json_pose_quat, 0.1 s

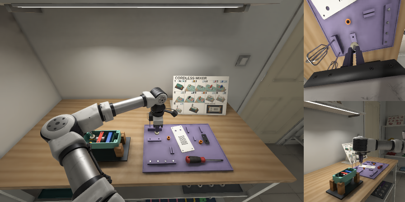R 664 -153 121, 0 -1 -100, -98 22 -1, 10. Base. Camera 255 -21 637, 78 -19 -60, -24 -97 0
{"arm": {"position": [0.664, -0.153, 0.121], "rotation": [0.000, 0.625, -0.780, 0.003], "gripper": 0.010}, "base": [0.000, 0.000, 0.000]}

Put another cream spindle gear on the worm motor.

{"arm": {"position": [0.666, -0.105, 0.160], "rotation": [0.001, 0.626, -0.780, 0.002], "gripper": 0.000}}
